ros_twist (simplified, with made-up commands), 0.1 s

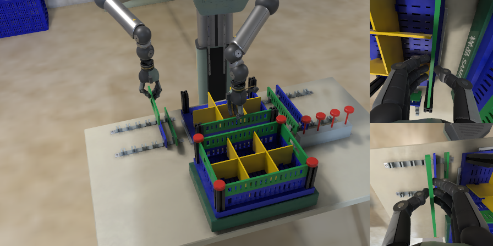R 454 -399 210, 0 0 -100, -15 99 0, 2, tips 0 -11 144, 23 8 146, 0 9 146, -23 8 146. L 615 -27 167, -6 0 -100, 99 14 -6, 10, tips 0 15 144, 23 -13 146, 0 -13 146, -23 -12 146. Base. Camera 1978 -349 1314, -76 5 -65, 11 99 -6

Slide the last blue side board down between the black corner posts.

right_twist: {linear: {x: -0.022, y: 0.246, z: 0.061}, angular: {x: 0.06, y: 0.02, z: 0.00}}
right_gripper: {position: 0.000}
right_thumb: {thumb_x: 0.000, thumb_y: 0.000, thumb_z: 0.000}
right_index: {index_x: 0.000, index_y: 0.000, index_z: 0.000}
right_middle: {middle_x: 0.000, middle_y: 0.000, middle_z: 0.000}
right_ring: {ring_x: 0.000, ring_y: 0.000, ring_z: 0.000}
left_twist: {linear: {x: -0.102, y: 0.132, z: 0.094}, angular: {x: 0.04, y: -0.05, z: 0.67}}
left_gripper: {position: 0.034}
left_thumb: {thumb_x: 0.000, thumb_y: 0.029, thumb_z: 0.003}
left_index: {index_x: 0.000, index_y: -0.037, index_z: 0.006}
left_middle: {middle_x: 0.000, middle_y: -0.037, middle_z: 0.006}
left_ring: {ring_x: 0.000, ring_y: -0.037, ring_z: 0.006}
cmd_vel: {linear: {x: 0.000, y: 0.000}, angular: {z: 0.00}}
